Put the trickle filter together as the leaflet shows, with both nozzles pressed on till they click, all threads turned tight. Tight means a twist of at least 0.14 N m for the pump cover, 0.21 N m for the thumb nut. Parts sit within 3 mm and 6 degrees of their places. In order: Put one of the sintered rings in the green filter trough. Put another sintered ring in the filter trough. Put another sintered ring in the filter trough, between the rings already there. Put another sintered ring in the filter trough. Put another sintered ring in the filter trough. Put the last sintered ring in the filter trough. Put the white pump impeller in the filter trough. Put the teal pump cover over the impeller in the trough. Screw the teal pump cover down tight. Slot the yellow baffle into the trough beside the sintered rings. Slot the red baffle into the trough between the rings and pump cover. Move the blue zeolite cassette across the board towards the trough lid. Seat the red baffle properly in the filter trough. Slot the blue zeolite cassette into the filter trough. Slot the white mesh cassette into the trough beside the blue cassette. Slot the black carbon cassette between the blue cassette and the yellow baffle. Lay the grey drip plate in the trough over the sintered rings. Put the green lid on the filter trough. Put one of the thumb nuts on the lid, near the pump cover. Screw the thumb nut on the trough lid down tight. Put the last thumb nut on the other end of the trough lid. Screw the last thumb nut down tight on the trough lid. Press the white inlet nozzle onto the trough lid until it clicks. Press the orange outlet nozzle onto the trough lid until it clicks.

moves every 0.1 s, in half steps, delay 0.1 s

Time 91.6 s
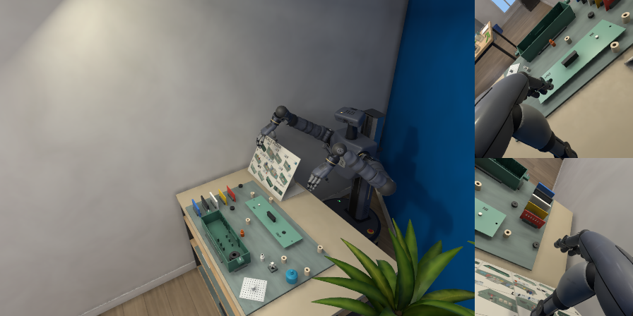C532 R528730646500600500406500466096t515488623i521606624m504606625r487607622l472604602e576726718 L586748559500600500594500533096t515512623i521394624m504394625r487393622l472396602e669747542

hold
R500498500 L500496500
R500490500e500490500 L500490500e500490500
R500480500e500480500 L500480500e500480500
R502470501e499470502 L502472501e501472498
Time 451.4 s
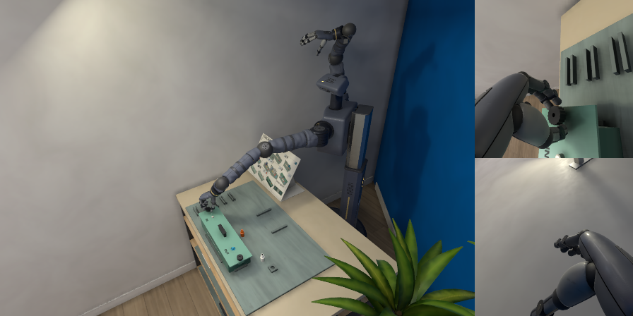C532 R596599682439573531421440487096t515488623i521606624m504606625r487607622l472604602e650628734 L432778559486597478584500446031t515476625i524430626m507430626r491460562l479462556e519709596

L496498500515442494500r499500502
L497498498519420495500l500500502
L497498498522408498500t500499500r500500502
L497498496522406501500r500499502
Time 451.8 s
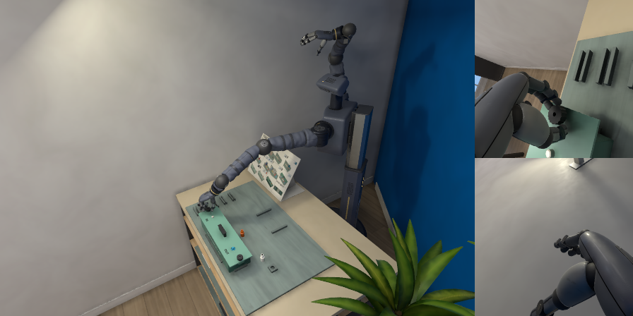C532 R596599682439573531421440487096t515488623i521606624m504606625r487607622l472604602e650628734 L431778558497599485598500483031t515476625i524431626m507430626r490461564l479462558e518708602

L500498496522408505500l500500501e496512548
L502500497521410507500
L501500498519412511500
L503500499516412513500
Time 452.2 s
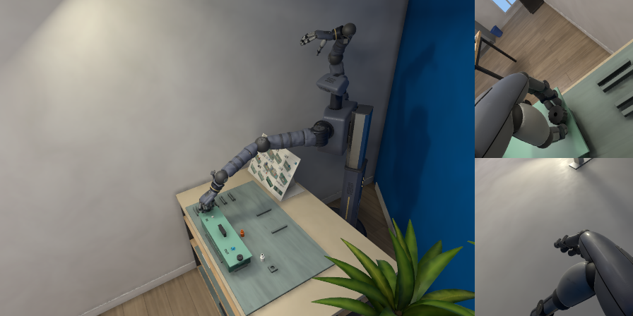C532 R597599682439573531421440487096t515488623i521606624m504606625r487607622l472604602e650628734 L432778558499600503584500555030t515476625i524431626m507430626r490460566l478461559e517712614

L504500500514412517500e502532533
L503500502512412520500
L503500502509416521500t500498500i500507500m500506500
L503502502505432516500
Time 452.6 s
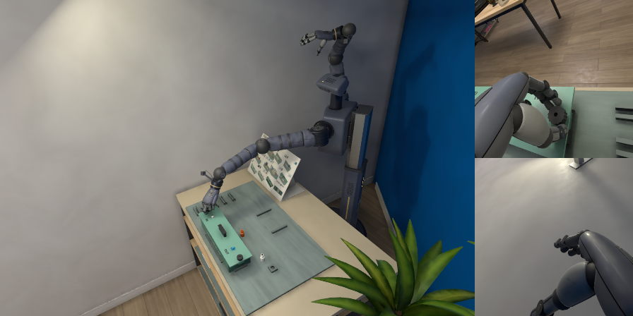C532 R596599683439573531421440487096t515488623i521606624m504606625r487607622l472604602e650628734 L432777558485599507542500591030t515476625i524431626m507430626r490460566l478461559e517718619

L502502501503454511500i500507500m500506500
L500500500502492501500t501494499i499504499m500502499
L498500499499530493500t502485496i498506497m499506497r500500498l501499498
L498500499497562485500t503477493i498509496m499509495r500500497
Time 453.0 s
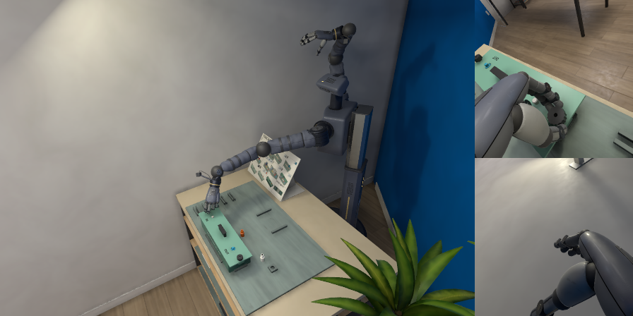C532 R596599682439573531421440487096t515488623i521606624m504606625r487607622l472604602e650628734 L432778558477597503514500599024t515475625i524437626m507435626r490460566l478461559e518721619

L498498499494580483500t502476492i498511496m499509496r500500497l501499497
L497498498489586483500t500478493m500510496r500500497
L497498498486588483500r500500497l500500498e496460470
L498498499484588484500r500500497l500500498
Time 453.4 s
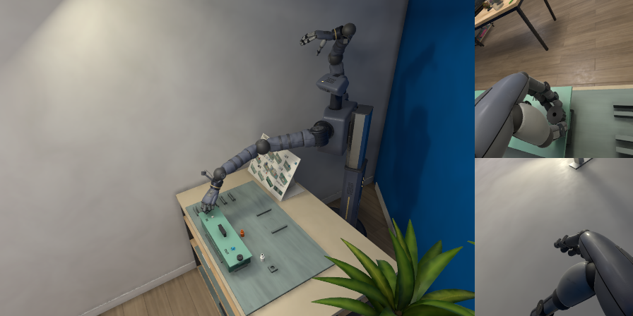C532 R596599683439573531421440487096t515488623i521606624m504606625r487607622l472604602e650628734 L431778558491599507559500580022t517473624i524436625m506435625r490460563l479460556e517717618

L499498502482588488500
L499498502480590491500t499479493r500500497l500499498e503472458
L502500501480592496500
L502500501478592499500r500499497l500499498
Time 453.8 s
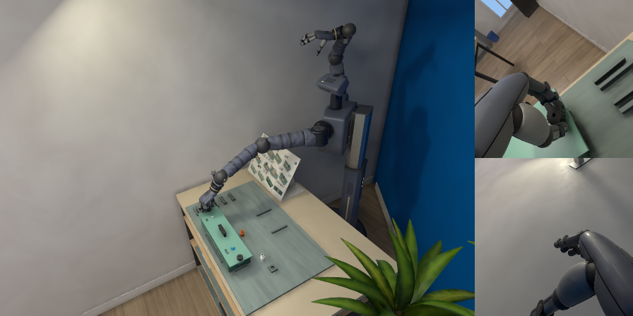C532 R596599683439573531421440487096t515488623i521606624m504606625r487607622l472604602e650628734 L431778559502600496596499528022t516473624i524436625m506435625r490460560l479460554e517710610

L504500500476594503500
L504500500478586506500t499488497i499506499m500506498r500500499
L504500497484568507500t500499500i500501500m500501500r500501501l500500501e510500453
L502500497494536503500t500501500i500499500m500499500
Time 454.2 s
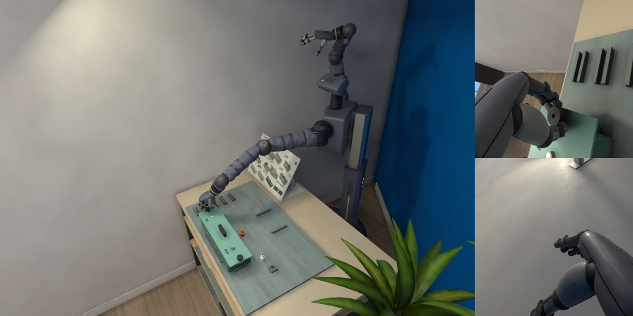C532 R597599683439573531421440487096t515488623i521606624m504606625r487607622l472604602e650628734 L431778559492598480593500463022t516473624i524436625m506435625r490459557l478459552e518709601

L500500496501496498500t500502500i500497500m500497500
L497500496509458496500t499502500i500497500
L497500496516426495500m500498500
L497498498521410496500
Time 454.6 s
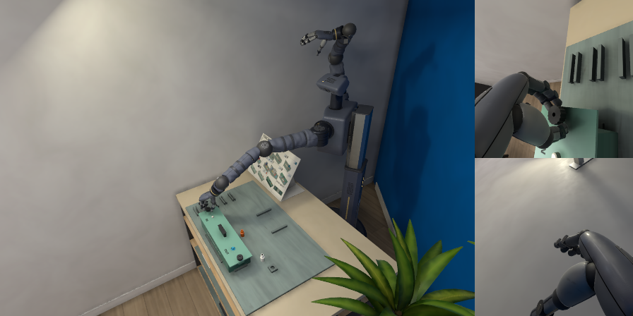C532 R596599682439573531421440486096t515488623i521606624m504606625r487607622l472604602e650628734 L431778558492598480592500462028t517476625i524433626m506432626r490460558l478459553e518709599

L497498496523406499500i500499500r500500502l500501501
L500498496523408504500e495510545
L500498496521410507500t499499500m500499500l501501504
L501500498520412509500r500500502l501501504
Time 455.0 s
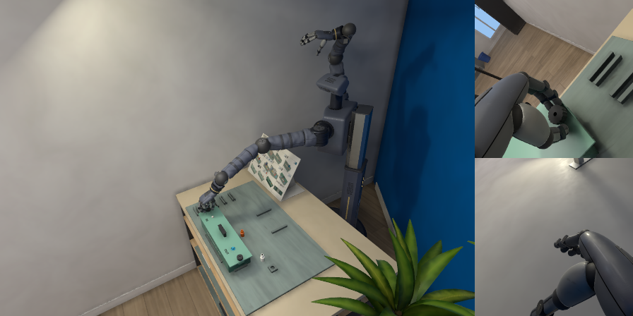C532 R596599683439573531421440487096t515488623i521606624m504606625r487607622l472604602e650628734 L431778558501600495596500527030t516477625i524431626m506431626r490460560l478460554e517710610

L503500499518412512500l501501504
L504500500515412515500r500500502l500500502e502530533
L503500502513412518500r500500502
L503500502509412521500t500497500i500502500m500503500r500500504l500500501
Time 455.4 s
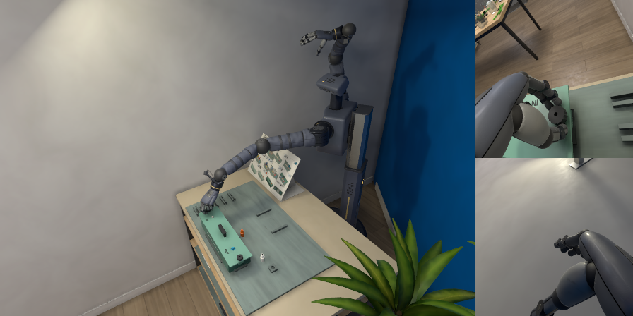C532 R596599683439573531421440487096t515488623i521606624m504606625r487607622l472604602e650628734 L432778558490599507554500584030t515476625i524431626m506431626r490460562l479461558e517718619

L503500502505424519500t500494500i500506500m500506500
L502502501504442514500t500494500m500506500
L501500498502478505500t500500499i500506500m500501500
L501500498500516496500t502492498i499503499m500504498
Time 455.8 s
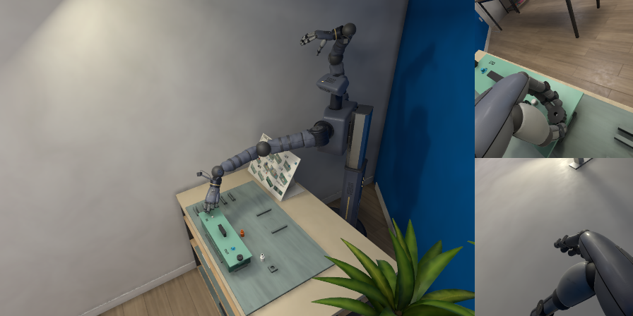C532 R596599683439573531421440487096t515488623i521606624m504606625r487607622l472604602e650628734 L432778558476597502511500599024t514474625i524435626m507434626r490460566l479461559e518723619

L498500499500550488500t502483495i498505498m499507497r500500498l500500498e496476507
L496500500495574484500t502479494i498507497m499508496r500500497l501500497
L496498500492584482500t501483495m500507497
L496498500487588482500t501482495r500500497l501499497
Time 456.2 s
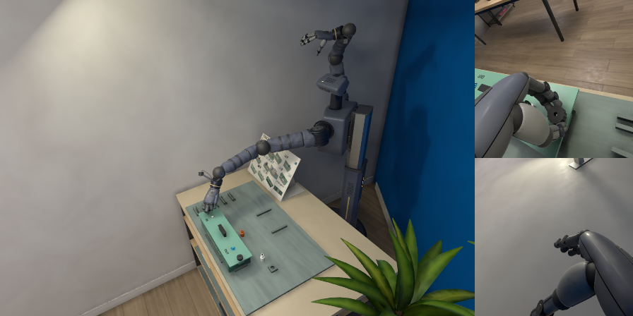C532 R596599683439573531421440487096t515488623i521606624m504606625r487607622l472604602e650628734 L432778558485599507540500592022t516472624i523435625m506435625r491460564l479461557e517719619

L496500500484588484500i499508498m500508497r500500497e496460466
L497500501482588488500t500480494i499509497l500500498
L498500503481590489500t501478493m500509496r500500497l500500498
L501500503479592493500i499510497l500500498
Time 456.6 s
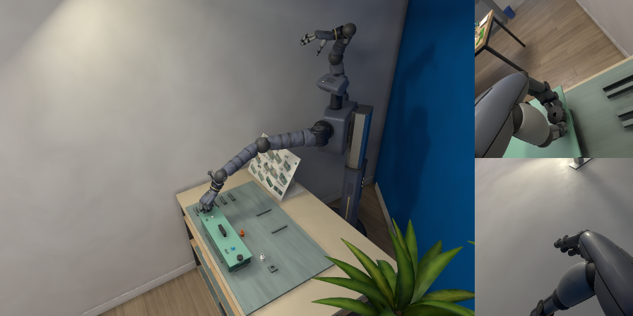C532 R597599683439573531421440487096t515488623i521606624m504606625r487607622l472604602e650628734 L431778558499600501587500550022t516472624i524436625m506435625r491460561l479460554e517711613

L501500503477592496500t501478493r499499497l500499498
L503500504476594503500e506490453
L505500503476594505500t500483495i499507498m499507497
L503500502481576505500t500494499i499502500m500503499r500500501
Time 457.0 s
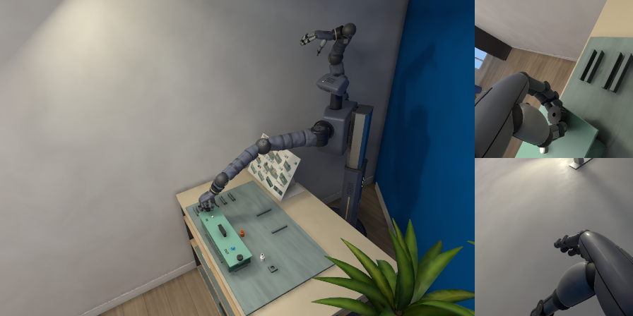C532 R597599683439573531421440487096t515488623i521606624m504606625r487607622l472604602e650628734 L431778558495599483597501476022t515472624i524436625m507435625r490460557l479459552e518708601

L504500500486554504500t500501500i500499500m500499500r501501501l500501501
L503500499494528503500t500502500i500498500m500498500
Lt499503500i500497500m500497500
hold
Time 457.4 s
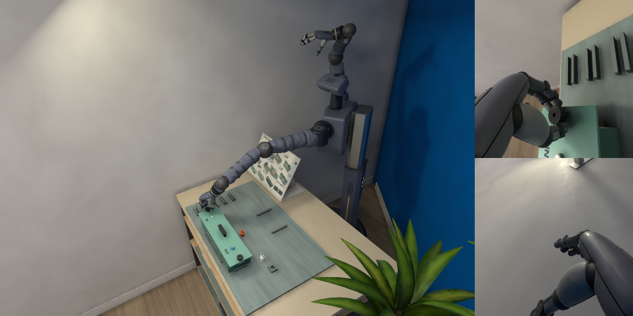C532 R596599682439573531421440487096t515488623i521606624m504606625r487607622l472604602e650628734 L431778558486597479584500446026t516474625i524434625m506434626r491461558l479460553e519710596

hold
L500500500502482497500m500499500r500500502l500500502
L497500501507462495500r499499505l500500503e492490523
L495500502515436494500
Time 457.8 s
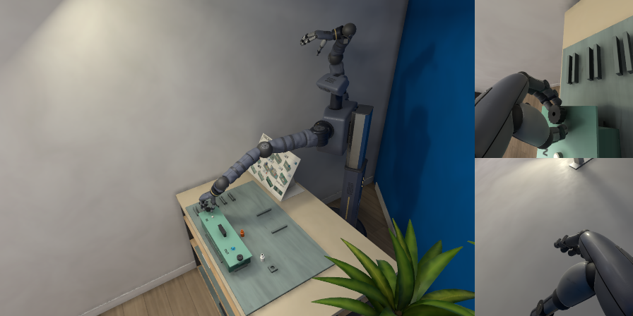C532 R596599682439573531421440487096t515488623i521606624m504606625r487607622l472604602e650628734 L432778558489597479589500454030t515476625i524432625m506431626r491461560l478460554e519710597

L495498497519416495500
L497498496522408498500i499499500r500500502l500500502
L497498496522406501500r500500502e495506545
L499500497522408505500t500499500r500500502
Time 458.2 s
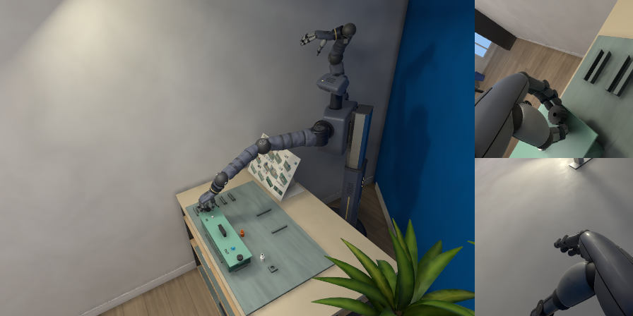C532 R596599683439573531421440487096t515488623i521606624m504606625r487607622l472604602e650628734 L431778558502600493598500520030t515476625i524431625m506431626r490460564l478460557e517710608

L502500497520410509500l500500502
L504500497518412512500r500500501
L503500499515412515500l501500501
L502500501513412518500
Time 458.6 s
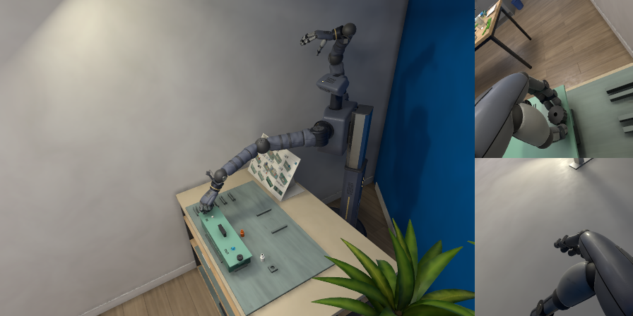C532 R596599682439573531421440487096t515488623i521606624m504606625r487607622l472604602e650628734 L431778558493600506566500575030t515476625i523431625m506431626r490460566l478460559e517716617

L503500502512412520500l501501501e504532518
L503500502508418518500i500504500m500506500
L503500502505434516500
L503502499501462510500i500504500m500506500
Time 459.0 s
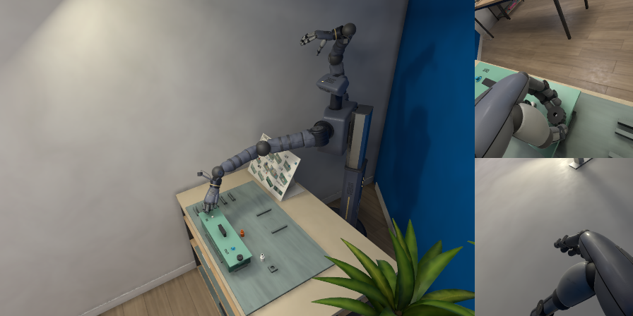C532 R596599683439573531421440487096t515488623i521606624m504606625r487607622l472604602e650628734 L431778558479598504519501598028t515476625i523433625m506434626r490460566l479461560e518721619

L500500500500502500500i500504500m500500499
L498500499499538490500i500504500
L497500501497566485500i500502500e494474503
L496500500495582481500t500491498i500503499m500506499r500500499l500500499
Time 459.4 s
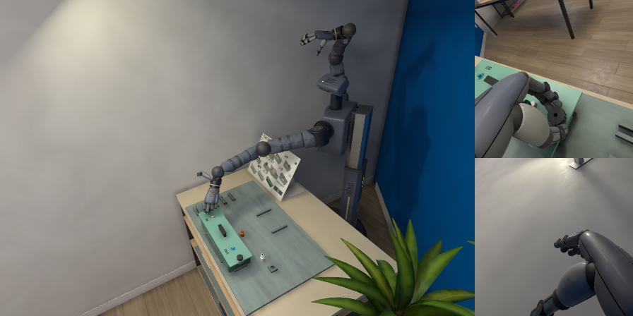C532 R596599682439573531421440487096t515488623i521606624m504606625r487607622l472604602e650628734 L431778558481598505527501596026t516476625i524436626m506434625r490460566l479461560e518722619

L497498501490586481500t501483496i499507498m499509498r500500497l500500498
L497498501486588483500t501481495i499509497m499510497l501500497e497462473
L496498503483588486500t501480494i499510497m500511496r500500497
L498498503481588489500t500479494r500500497l501499497e500466463
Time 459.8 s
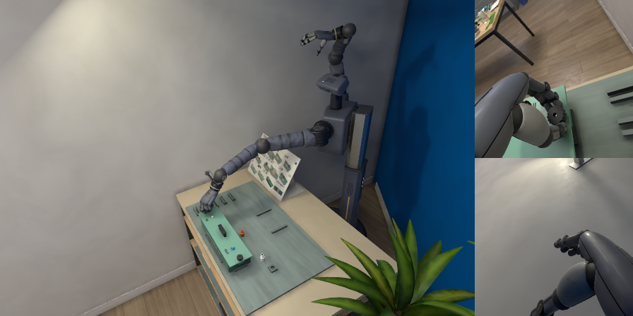C532 R596599682439573531421440487096t515488623i521606624m504606625r487607622l472604602e650628734 L431778558498600504579499562022t516473624i524437625m506436625r490460563l479461557e517714615

L500498504479590493500t500483495i499507497m500508496r500500497
L502500505478592495500t499486496i498506498m499508497r500500497l500500498
L503500504476594498500r500500497l500500498
L505500503476596503500m500508497e506494444
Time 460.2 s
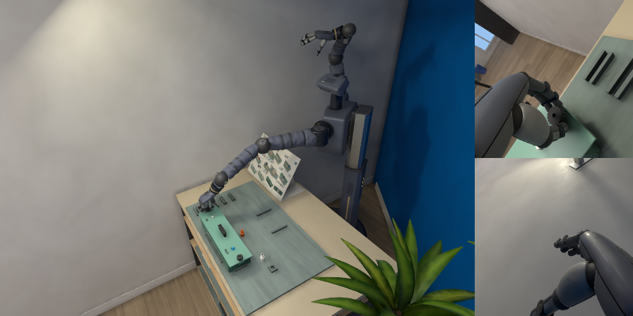C532 R596599682439573531421440487096t515488623i521606624m504606625r487607622l472604602e650628734 L431778558500599488600500500022t516473624i524436625m506436626r490460560l479461554e517709607

L504500500479584504500t500493498i500503499m500504498r500500499
L504500500485562506500t501500500i501500500m501500500r500500502l500500501
L503500499494526503500t500501500i501498500m500498500
L501500498503488499500t499502500i500497500m500497500r500500501
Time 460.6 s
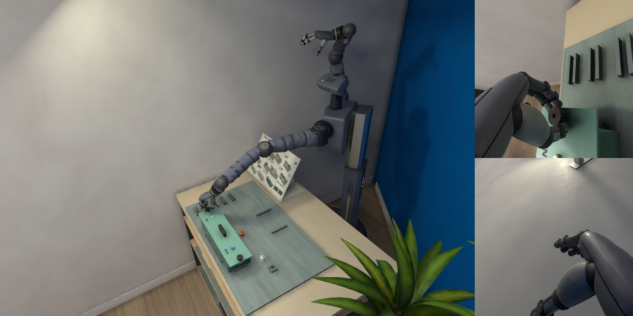C532 R596599682439573531421440487096t515488623i521606624m504606625r487607622l472604602e650628734 L431778559488597479587500450024t517475624i524435625m506435626r491460560l479460554e519709597

L498500499510452494500t499502500m500497500
L497498498517422494500t499502500
L497498496523408497500t499500500m500498500l501500501e491496550
L497498496522406501500i500499500m500498499r500500502l500500502
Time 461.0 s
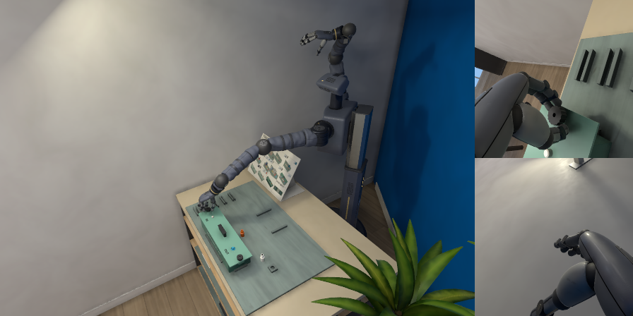C532 R596599683439573531421440487096t515488623i521606624m504606625r487607622l472604602e650628734 L431778558499599485599500489029t516477624i524433625m506432626r491460560l479460554e518709603

L500498496521408503500
L502500497521412507500i500498501r500500502l500500502
L502500497518412512500r500500502l500500502e498522540
L503500499516412513500
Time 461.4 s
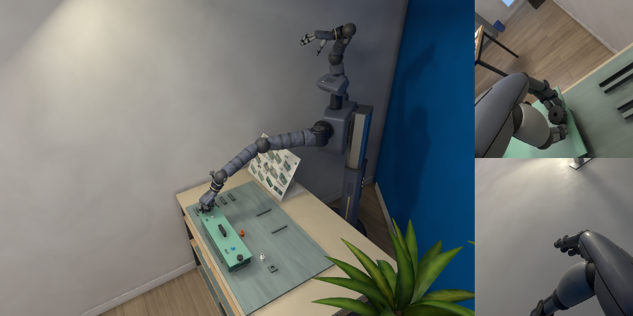C532 R596599682439573531421440487096t515488623i521606624m504606625r487607622l472604602e650628734 L431778558498600503581500559031t516476624i524431626m506431625r491460563l479461557e517712614

L503500499515412515500r500500502l500500502
L503500502513412518500
L503502502509414521500t499496500i500505500m500503500r499499502
L503502502505428519500t499495500i500507500m500505500
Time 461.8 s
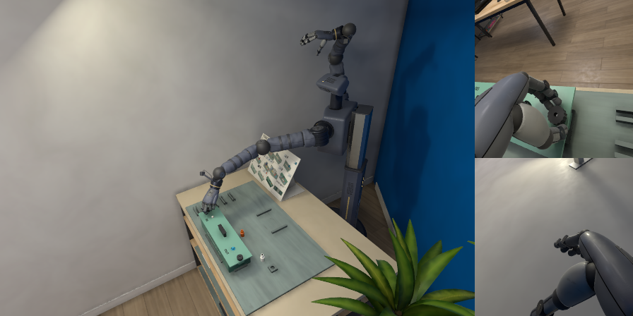C532 R596599683439573531421440487096t515488623i521606624m504606625r487607622l472604602e650628734 L431778558484599506537500593030t516476624i524431626m506431625r491460565l478461559e517718618

L503500502502448513500t500495500i500507499
L501500498501484503500t501501500i499502499m500505500
L499500497500522496500t502492498i499506498m500503498e499486506
L498498499498556487500t502483496i498509498m500506498r500500497l501500498
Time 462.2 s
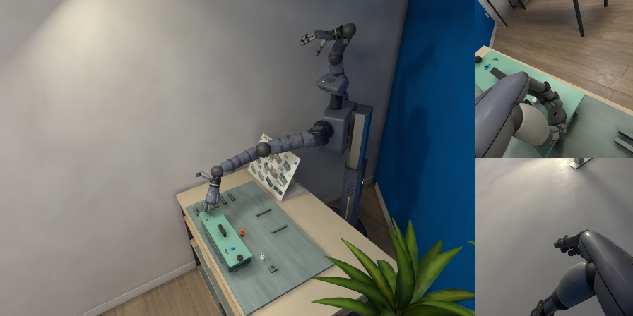C532 R596599683439573531421440487096t515488623i521606624m504606625r487607622l472604602e650628734 L432778558477597502513501599025t514476625i524435626m506435625r490460566l478461559e518723618

L496498500495578481500t502475493i498511497m500507497
L496498500490586481500t501477493i498512496r500500497l501500497
L496498500486588483500i498513496m499509497r500500497e497458477
L497500501484588484500l501500498
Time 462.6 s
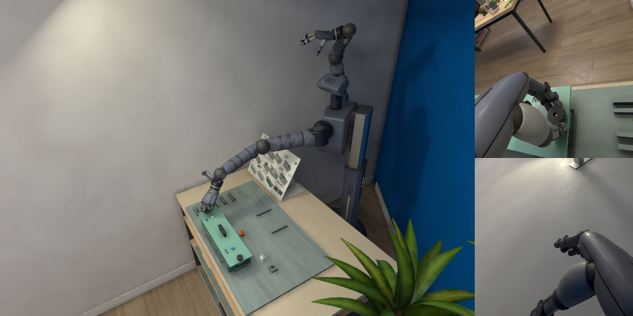C532 R597599683439573531421440487096t515488623i521606624m504606625r487607622l472604602e650628734 L431778558492600506563500578022t515473624i524436626m506435625r490460563l479460556e517717618

L497500501482588488500r500500497l500500498
L499500502481590489500
L501500503479590493500r500499497l500500498e503476454
L503500504477592496500
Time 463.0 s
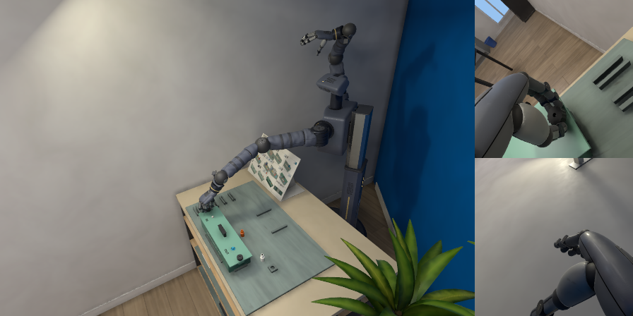C532 R597599683439573531421440487096t515488623i521606624m504606625r487607622l472604602e650628734 L431778558502600494597500524022t515473625i524436625m505436625r490460560l479460554e517710610

L503500502477596501500t500478493r500499498l500499498
L503500502477592503500t500485496i499508498m500506497
L504500500483572506500t500496499i500502499m500501499r500500501l500500501
L504500500488548505500t500501500i500499500m500499500
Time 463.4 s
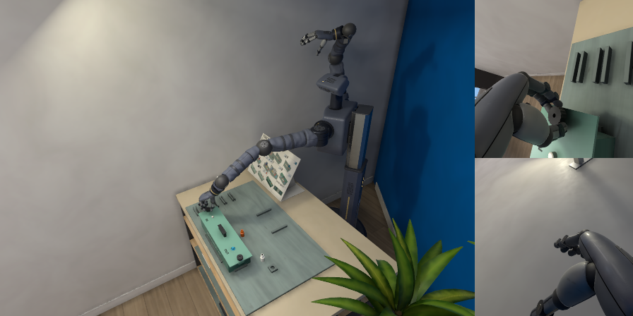C532 R597599682439573531421440487096t515488623i521606624m504606625r487607622l472604602e650628734 L431778559489597479589500455023t516474625i524436626m505436625r490459558l478460552e518709598

L503502499495524502500t499502500i500498500m500497500
Lt499503500i499497500m500496500
Lt499503500i500497500
Lt499502500
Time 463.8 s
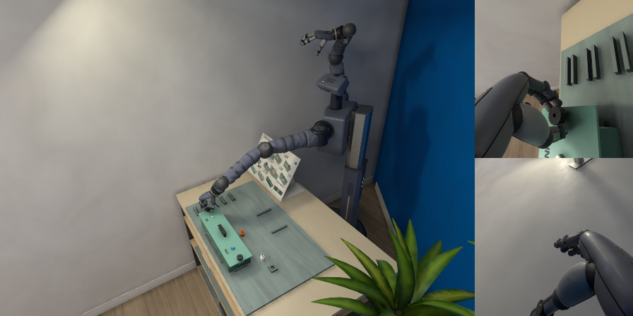C532 R596599683439573531421440487096t515488623i521606624m504606625r487607622l472604602e650628734 L431778558486597478584500446029t516477625i524432626m505432625r490459559l478460554e519710596

L500500500501496498500t499500500i500498500m500499500r500500502l500500502
L500498500504480497500m501499500r500500503l500500503e496486511
L498498499509458496500t500499500r500500504l500500503
L496498500516432495500t500499500r500499503
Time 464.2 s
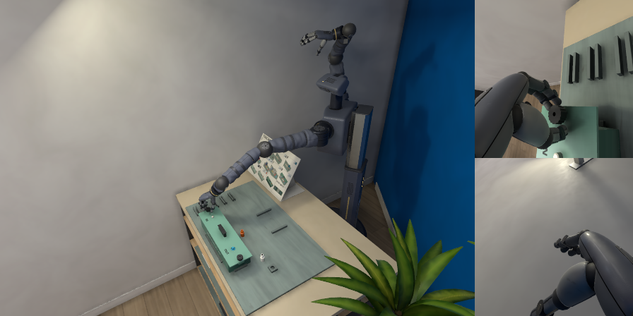C532 R596599682439573531421440486096t515488623i521606624m504606625r487607622l472604602e650628734 L431778558491598480592500460031t515477625i524431626m506431625r490459562l478460556e518708598

L497498498521414496500r500500502l501500502
L497498496522408498500r500500502
L499500497521408503500e492510548
L499500497521408507500r500500502l500500501
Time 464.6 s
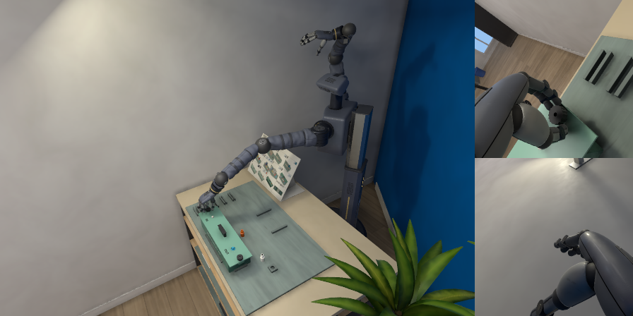C532 R596599683439573531421440487096t515488623i521606624m504606625r487607622l472604602e650628734 L431778558502600494597500523031t515476625i524431626m506431625r490459565l479460558e517709608

L502498497520410509500r500501501
L504500497518412512500r500501501l500501501
L503500499515412515500
L503500502513412518500e501534528
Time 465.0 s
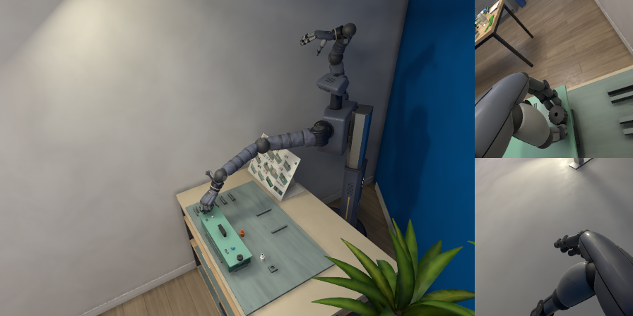C532 R596599683439573531421440487096t515488623i521606624m504606625r487607622l472604602e650628734 L431778558492600506563500577031t515476625i524431626m506431625r490460566l478461559e517716617

L503500502510412519500
L503500502507422520500t500493500i500506500m500505500
L503502502505438516500
L502500501502470508500t500498500i500506500m500505500
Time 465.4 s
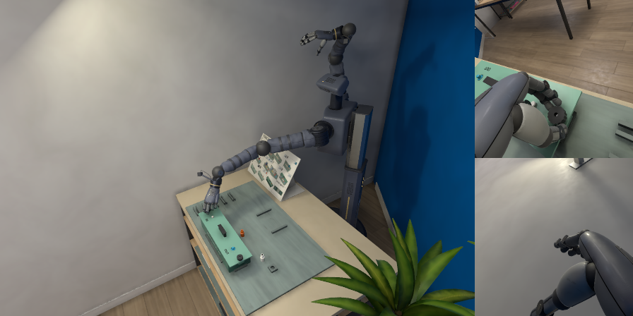C532 R596599683439573531421440487096t515488623i521606624m504606625r487607622l472604602e650628734 L432778558476597503513501599025t514474625i524434626m506433626r490460566l478461559e518722619

L499500497499508497500t501495499i500502499m500503499
L497500496498544487500t502486496i499505498m500506497r500499498l501500498
L497500498496570482500t503477493i498508497m500509496r500500497e497466498
L497498498492582482500t502475492i498510497m499509496r500500497l501500497
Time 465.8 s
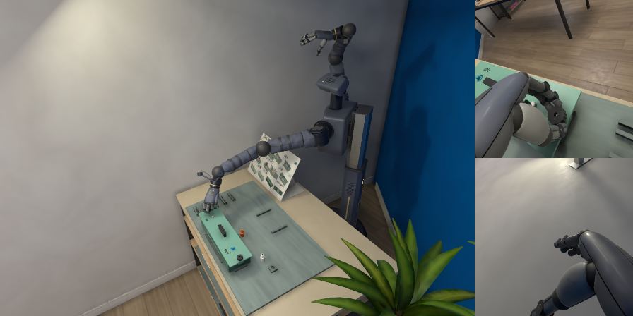C532 R596599683439573531421440487096t515488623i521606624m504606625r487607622l472604602e650628734 L431778558482598505530500595023t515473625i524435625m506435625r490460565l479461558e518721619

L497498498489586483500r500500497
L496498500486588483500t501479494r500500497l501500497
L497498501483590486500t501477492r500500497e497462460
L499498502481590489500r500500497l500500498
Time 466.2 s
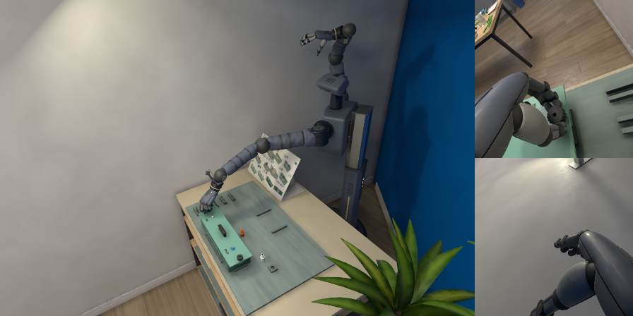C532 R596599683439573531421440487096t515488623i521606624m504606625r487607622l472604602e650628734 L431778558498600503581499559022t515473625i523436625m505435625r490460561l479461555e517713615

L499498502479590493500r500500497l500500498
L501498503477592496500l500499498
L503500502477594501500
L503500502477594503500t500480494i499509498m500508497r500499499e509496443
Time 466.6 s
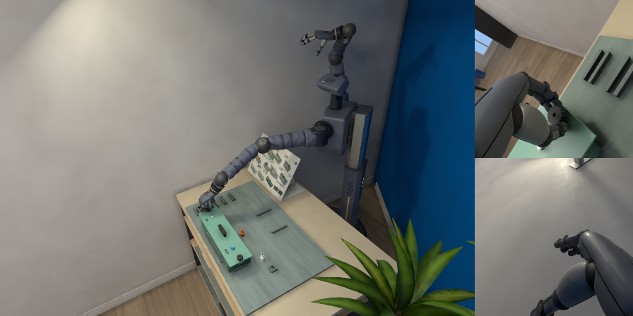C532 R597599683439573531421440487096t515488623i521606624m504606625r487607622l472604602e650628734 L431778558500599487600500497022t516472625i523435625m505435625r491460558l479460553e517708606

L502500501481580505500t500492498i500504499m500503499
L503500499486558504500t500501500i500499500m500499500r500500501l500501501
L501500498495520502500t499502500i499498500m500498500r500501501
L498500499504480497500t499503500i499497500m500497500
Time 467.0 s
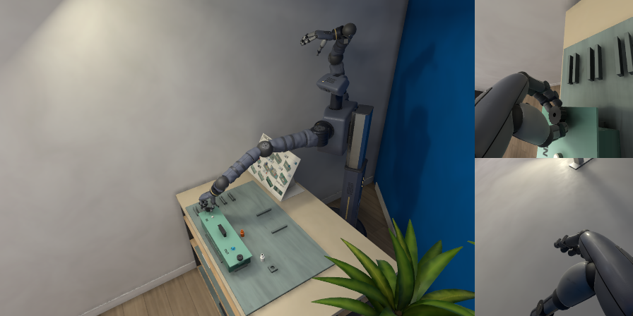C532 R597599682439573531421440486096t515488623i521606624m504606625r487607622l472604602e650628734 L431778558488597478587500450026t517474625i524433625m505434625r491460559l479461553e519709596

L498500499515444494500m500497500
L498498499519420495500m500499500
L497498498523408497500r500500501l500500501e492498551
L497498496522406501500r500500502
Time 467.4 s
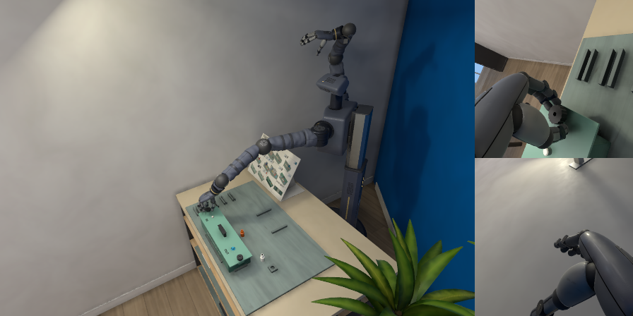C532 R596599683439573531421440487096t515488623i521606624m504606625r487607622l472604602e650628734 L431778558500599488600500500030t516476625i523431625m505432625r491460559l479461553e517708605

L500498496520408504500t499500500m501499500r500500503l500500503
L501498498518412508500i501500500r499500503l500500503
L503500499518412512500r499499503l500500503e497526542
L504500497517412514500r500499504l500499503
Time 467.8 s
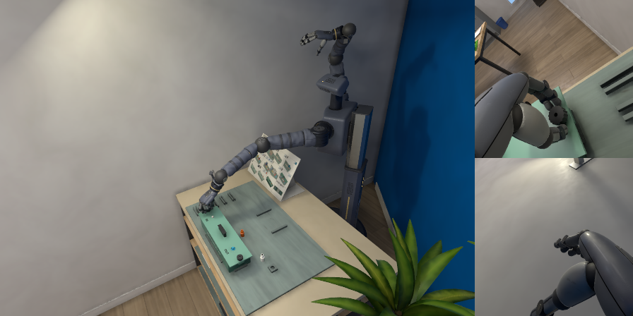C532 R596599682439573531421440487096t515488623i521606624m504606625r487607622l472604602e650628733 L431778558497600503579500561030t515476625i524431625m506431625r490460563l478461557e517712615

L503500499515412518500r500500502l501500502
L503502502512412520500r500500502l501500502
L503502502508416518500t500494500i500505500m500505500
L504500500505432516500
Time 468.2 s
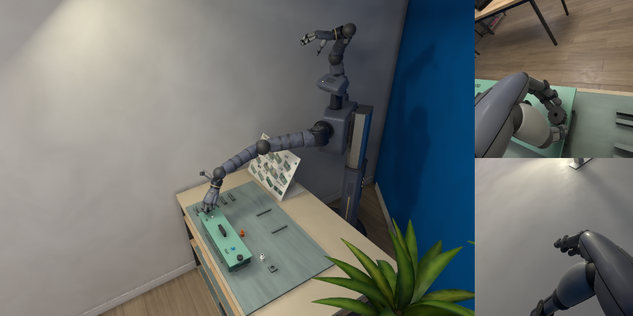C532 R597599682439573531421440487096t515488623i521606624m504606625r487607622l472604602e650628734 L431778558483598506535501594030t515476625i524431625m506431625r490460565l479461559e517719619

L504500500502454513500t500494500i500505500m500505500
L500500500501492503500t501499499i499500500m500505500
L498500499500530491500t502492498i499503499m500503499
L497500498497562485500t502483496i499507498m500506497r500500497l500500498
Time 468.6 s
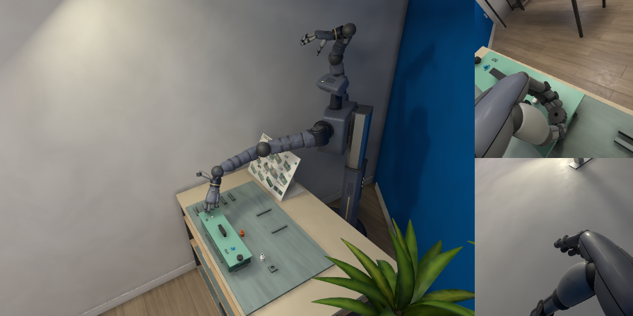C532 R597599683439573531421440487096t515488623i521606624m504606625r487607622l472604602e650628734 L432778558479598504519500598024t515474625i524435626m506436626r490460566l479461560e518722619

L496500500494580483500t501481495i499509498m500506497e493464496
L496498500490586481500r500500497l501500497
L496498500486588483500t501480494i499509497m500508497r500500497
L496500500483588486500i498510497r500500497l501499497
